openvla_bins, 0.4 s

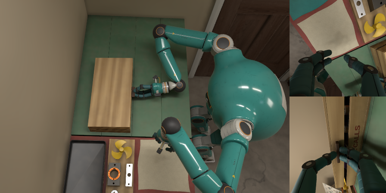R -50 -25 1445, -99 14 5, 10 44 89, 5, tips 0 -11 142, 12 12 144, -12 11 145. L 88 216 1226, -4 44 90, -86 -48 20, 30, tips 0 24 145, 12 -23 146, -12 -23 147. Base. Camera 2126, 4 -44 -90

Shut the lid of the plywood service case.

128 130 132 128 128 128 0 128 128 128 128 128 128 128 128 128 128 128 128 128 128 128 61 128 128 128 128 128 128 128 128 128 128 128 128
